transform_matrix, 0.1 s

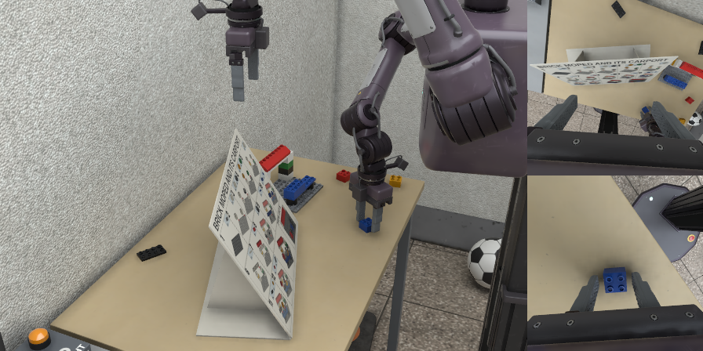R 232 -215 21, 0 0 -100, -69 73 0, 49. L 483 -11 445, 0 0 -100, 0 -100 0, 110. Base. Camera 183 1153 902, 20 -85 -48, -98 -22 -1
right matrix: -0.726 -0.687 0.000 0.232 -0.687 0.726 -0.003 -0.215 0.002 -0.002 -1.000 0.021; gripper: 0.049
left matrix: 1.000 -0.001 -0.003 0.483 -0.001 -1.000 0.003 -0.011 -0.003 -0.003 -1.000 0.445; gripper: 0.110
base: 0.000 0.000 0.000

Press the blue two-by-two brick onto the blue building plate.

right matrix: -0.726 -0.688 0.001 0.232 -0.688 0.726 -0.003 -0.215 0.001 -0.003 -1.000 0.021; gripper: 0.009
left matrix: 1.000 -0.001 -0.003 0.483 -0.001 -1.000 0.003 -0.011 -0.003 -0.003 -1.000 0.446
